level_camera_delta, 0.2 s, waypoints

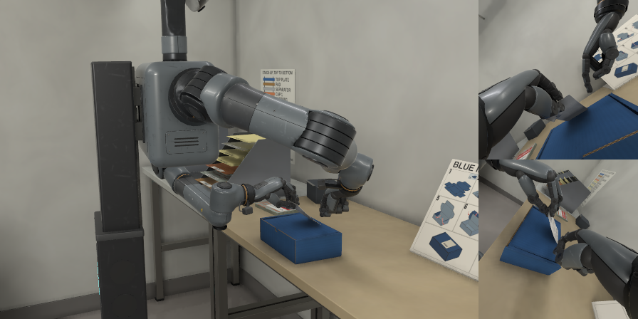R 255 429 1364, -1 99 13, -13 -13 98, 0, tips 35 77 94, 30 110 121, 6 40 65, -13 38 59. L 152 402 1467, 70 64 32, -59 77 -26, 0, tips 17 -42 123, 24 -54 124, 6 -55 124, -13 -48 120. Base. Camera 1344, 0 18 98, 100 2 0

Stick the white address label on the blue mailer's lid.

R490506529500500500500t500499500i500500500m500500501r500500500 L493516497500500500500t503485494i499509496m500506497r500500500 B500500500
